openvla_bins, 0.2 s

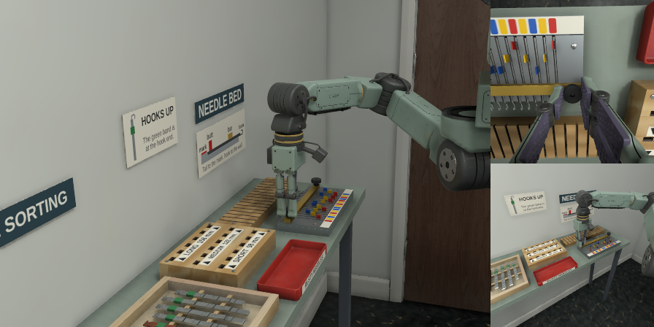R 100 96 1326, 3 96 28, -39 27 -88, 23. Base. Camera 523, -3 -96 -28

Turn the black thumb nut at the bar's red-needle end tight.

128 128 128 131 213 153 1 128 128 128
